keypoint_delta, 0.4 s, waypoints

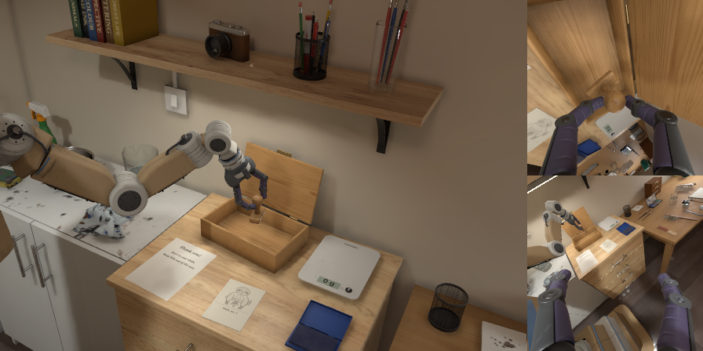R -410 518 501, 67 54 50, 37 34 -86, 126, tips 0 -74 146, 0 74 147. L 9 732 1110, 44 88 16, 67 -44 60, 25, tips 0 20 146, 0 -22 146. Camera 889, 2 51 86, 100 -3 0

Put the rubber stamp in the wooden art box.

R500500500500500500500500500 L489521530486508497507495513t500491497i500514496
